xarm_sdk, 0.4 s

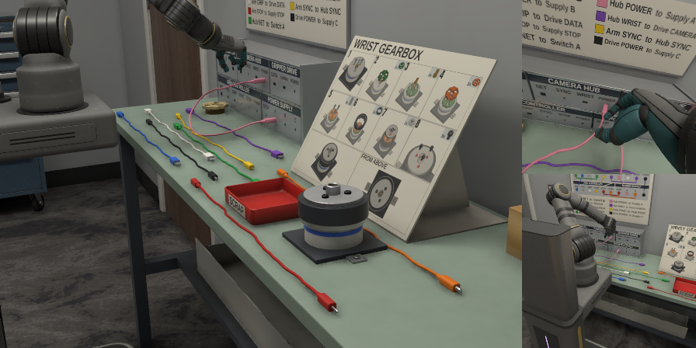R 503 88 966, 20 54 -82, 96 -27 6, 10, tips 12 23 105, 13 56 105, 6 36 62. Base. Camera -74 -1542 1224, 35 89 -30, 93 -38 -4
arm.set_servo_cartesian([503.2, 87.5, 965.9, 176.0, -34.6, 76.9])
arm.set_gripper_position(107)
arm.move_thumb(12.4, 23.1, 104.6)
arm.move_index(12.8, 55.6, 105.5)
arm.move_middle(5.7, 36.0, 61.9)
base.move(0.0, 0.0, 0.0)

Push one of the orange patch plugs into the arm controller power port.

arm.set_servo_cartesian([491.8, 85.4, 963.3, 175.5, -34.8, 92.2])
arm.set_gripper_position(109)
arm.move_thumb(12.5, 23.1, 104.6)
arm.move_index(12.6, 55.8, 105.7)
arm.move_middle(5.6, 36.2, 61.5)
